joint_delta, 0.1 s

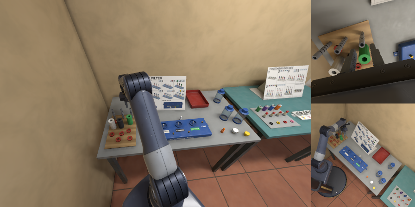R joints 14 53 56 0 72 18, 621 -142 138, -1 1 -100, -53 -85 0, 34. Torso joints 527. Base. Camera 7 101 731, 58 -46 -67, -63 -78 0

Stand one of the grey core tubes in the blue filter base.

R500505499500496500500 B500500500
